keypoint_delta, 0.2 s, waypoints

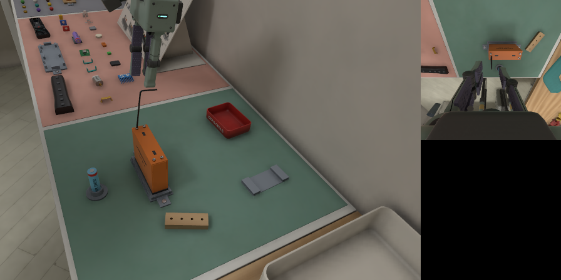R -95 317 538, -13 99 -8, 46 -1 -89, 34. Base. Camera 551, 6 66 75, 100 -9 0

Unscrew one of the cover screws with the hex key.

R500509497506499487491501518 B500500500
